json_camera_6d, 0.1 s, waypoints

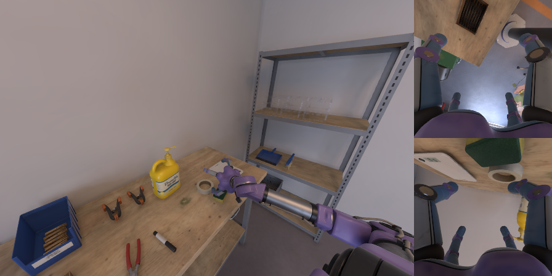R 69 216 808, -33 7 94, -87 -39 -28, 149, tips 0 -85 179, 84 0 179, 0 84 179, -84 0 179. L -471 253 91, 0 92 39, 86 -20 47, 195, tips 0 110 179, 110 0 179, 0 -110 179, -110 0 179. Camera 666, 0 -92 -39
{"right": {"position": [0.069, 0.216, 0.808], "rotation": [-0.351, 0.917, -0.192, -0.875, -0.394, -0.282], "gripper": 0.149, "thumb": [0.000, -0.085, 0.179], "index": [0.084, 0.000, 0.179], "middle": [0.000, 0.084, 0.179], "ring": [-0.084, 0.000, 0.179]}, "left": {"position": [-0.471, 0.253, 0.091], "rotation": [-0.516, -0.337, 0.788, 0.857, -0.203, 0.474], "gripper": 0.195, "thumb": [0.000, 0.110, 0.179], "index": [0.110, 0.000, 0.179], "middle": [0.000, -0.110, 0.179], "ring": [-0.110, 0.000, 0.179]}}

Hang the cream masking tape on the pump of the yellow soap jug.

{"right": {"position": [0.047, 0.219, 0.825], "rotation": [-0.273, 0.883, -0.381, -0.922, -0.354, -0.160], "gripper": 0.150, "thumb": [0.000, -0.085, 0.179], "index": [0.085, 0.000, 0.179], "middle": [0.000, 0.085, 0.179], "ring": [-0.085, 0.000, 0.179]}, "left": {"position": [-0.471, 0.253, 0.091], "rotation": [-0.516, -0.336, 0.788, 0.857, -0.203, 0.474], "gripper": 0.195, "thumb": [0.000, 0.110, 0.179], "index": [0.110, 0.000, 0.179], "middle": [0.000, -0.110, 0.179], "ring": [-0.110, 0.000, 0.179]}}
